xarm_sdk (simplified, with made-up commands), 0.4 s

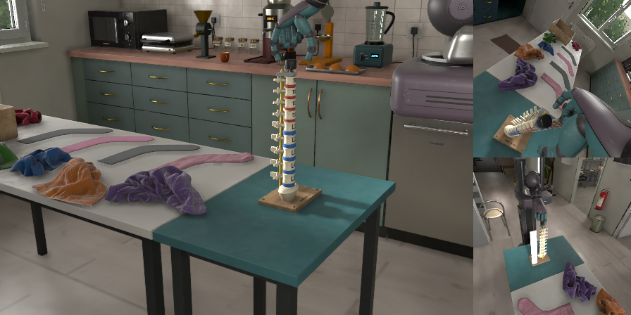R 436 -89 381, -8 1 -100, 99 -10 -8, 46, tips 14 5 121, 15 88 122, 6 43 74, -10 40 66, -22 39 59. Base. Camera -64 1127 561, 45 -83 -32, -88 -47 -1
arm.set_servo_cartesian([435.9, -88.8, 380.8, -175.5, 0.0, 84.3])
arm.set_gripper_position(404)
arm.move_thumb(13.9, 5.1, 121.3)
arm.move_index(15.0, 88.3, 122.1)
arm.move_middle(6.5, 43.2, 74.3)
arm.move_ring(-10.3, 40.3, 65.7)
arm.move_little(-21.8, 39.4, 59.4)
base.move(0.0, 0.0, 0.0)

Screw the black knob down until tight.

arm.set_servo_cartesian([426.5, -98.3, 388.9, -161.5, 0.1, 99.9])
arm.set_gripper_position(405)
arm.move_thumb(14.3, 5.3, 121.3)
arm.move_index(14.9, 88.4, 122.1)
arm.move_middle(6.5, 43.9, 73.5)
arm.move_ring(-10.4, 40.2, 65.6)
arm.move_little(-21.6, 39.5, 59.5)
base.move(-0.1, 0.0, 0.0)
